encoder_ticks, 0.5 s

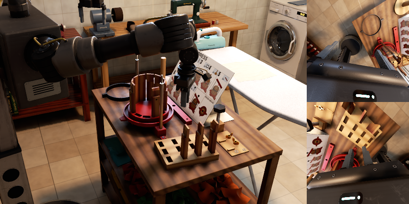R joints 113 40 -121 99 -71 14 21, 537 -341 1041, 0 0 -100, -82 -58 0, 26. L joints 144 38 -128 116 -72 36 -161, 451 309 1219, 0 0 -100, 65 -76 0, 110. Torso joints 802. Base. Camera -183 -1204 1681, 48 72 -50, 84 -55 1
3328,2508,667,3174,1238,2209,2286,26,3690,2486,589,3369,1227,2458,220,110,802,0,0,2048

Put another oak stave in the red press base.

3286,2631,683,3220,1216,2137,2759,26,3689,2486,588,3369,1227,2457,219,110,803,0,0,2048
